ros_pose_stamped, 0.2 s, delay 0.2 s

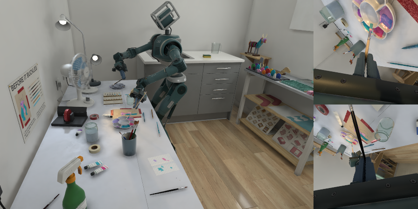R 449 275 205, -14 76 -63, -63 -56 -53, 3. L 406 625 112, 33 81 -48, -82 -1 -58, 7. Base. Camera 572 1831 685, -23 -88 -42, -97 23 3
right_pose: {position: {x: 0.4494, y: 0.2753, z: 0.2053}, orientation: {x: -0.859, y: 0.279, z: 0.205, w: 0.377}}
right_gripper: {position: 0.0033}
left_pose: {position: {x: 0.4055, y: 0.6254, z: 0.1116}, orientation: {x: -0.701, y: 0.499, z: 0.119, w: 0.496}}
left_gripper: {position: 0.0066}
base: {forward: 0.0000, left: 0.0000, turn_left: 0.000}

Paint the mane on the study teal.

right_pose: {position: {x: 0.4496, y: 0.2754, z: 0.2050}, orientation: {x: -0.859, y: 0.279, z: 0.205, w: 0.377}}
right_gripper: {position: 0.0000}
left_pose: {position: {x: 0.4320, y: 0.6897, z: 0.1022}, orientation: {x: -0.700, y: 0.499, z: 0.118, w: 0.496}}
left_gripper: {position: 0.0000}
base: {forward: 0.0001, left: 0.0002, turn_left: 0.000}
